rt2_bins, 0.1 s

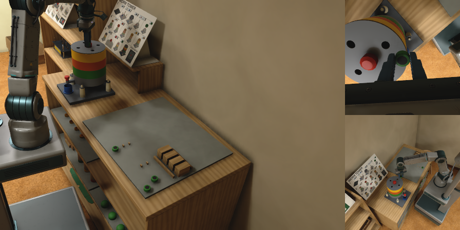R 409 353 328, 0 0 -100, -54 -84 0, 26. Camera 21 -1099 942, 45 69 -57, 87 -48 11

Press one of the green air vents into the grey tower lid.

0 133 146 132 128 130 126 222
